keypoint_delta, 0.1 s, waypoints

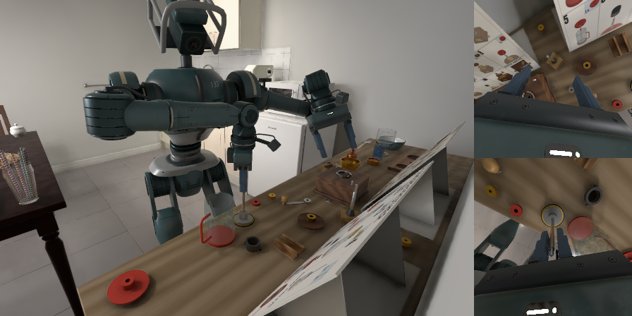R 18 322 597, 0 100 1, -7 1 -100, 16. L 301 228 649, 31 88 -36, -95 29 -9, 80. Base. Camera 446, 0 37 93, 100 0 0

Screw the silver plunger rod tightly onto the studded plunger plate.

R501500500482500498514500504 L500500500500500499501501500 B499500500
